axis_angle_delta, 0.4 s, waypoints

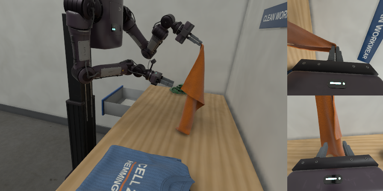R 455 77 1081, 97 2 -26, 2 -100 0, 50. L 574 107 1321, 88 -1 -47, 47 -1 88, 3. Base. Camera 554 -921 1372, -24 90 -36, 96 28 7

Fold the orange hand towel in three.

right position: 0.0 0.0 0.0
left position: 0.0 0.0 0.0; rotation: -0.70 -0.33 0.64 0.1; gripper: 0.0
base: 0.0 0.0 0.0
